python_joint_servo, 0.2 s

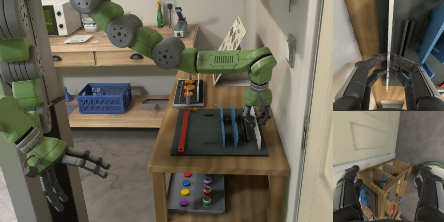R joints 57 -30 22 132 163 142 -117, 335 -313 129, 56 22 -80, -73 -32 -60, 126, tips 18 -74 147, 18 74 147, -18 74 147, -18 -74 147. L joints 4 44 8 41 125 119 151, 640 303 49, -8 25 -97, -95 -30 0, 0, tips 18 7 146, 18 -8 146, -18 -8 146, -18 7 146. Torso joints 779. Base. Camera 827 -863 640, -38 82 -42, 92 39 -6
right.servo_j([0.988, -0.517, 0.384, 2.301, 2.847, 2.484, -2.045])
right.gripper.move(0.126)
right.move_thumb(0.018, -0.074, 0.147)
right.move_index(0.018, 0.074, 0.147)
right.move_middle(-0.018, 0.074, 0.147)
right.move_ring(-0.018, -0.074, 0.147)
left.servo_j([0.075, 0.774, 0.141, 0.714, 2.181, 2.076, 2.644])
left.gripper.move(0.000)
left.move_thumb(0.018, 0.007, 0.146)
left.move_index(0.018, -0.008, 0.146)
left.move_middle(-0.018, -0.008, 0.146)
left.move_ring(-0.018, 0.007, 0.146)
torso.move(0.779)
base.move(0.000, 0.000, 0.000)

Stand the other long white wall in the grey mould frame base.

right.servo_j([0.989, -0.517, 0.384, 2.301, 2.847, 2.485, -2.046])
left.servo_j([0.074, 0.751, 0.189, 0.736, 2.138, 2.147, 2.590])
left.move_thumb(0.018, -0.008, 0.137)
left.move_index(0.018, 0.015, 0.133)
left.move_middle(-0.018, 0.016, 0.132)
left.move_ring(-0.018, -0.018, 0.132)
